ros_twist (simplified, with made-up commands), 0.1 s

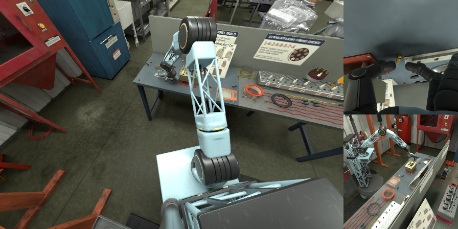R 924 -18 850, 41 -24 -88, 67 74 11, 21, tips 0 -23 158, 30 125 157, 0 21 160, -30 125 157. Base. Camera 23 189 1615, 53 -12 -84, -22 -98 0

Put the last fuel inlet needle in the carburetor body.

twist: {linear: {x: -0.002, y: -0.002, z: -0.053}, angular: {x: 0.00, y: 0.00, z: 0.00}}
gripper: {position: 0.021}
thumb: {thumb_x: 0.000, thumb_y: 0.000, thumb_z: 0.000}
index: {index_x: 0.000, index_y: 0.000, index_z: 0.000}
middle: {middle_x: 0.000, middle_y: 0.000, middle_z: 0.000}
ring: {ring_x: 0.000, ring_y: 0.000, ring_z: 0.000}
cmd_vel: {linear: {x: 0.000, y: 0.000}, angular: {z: 0.00}}
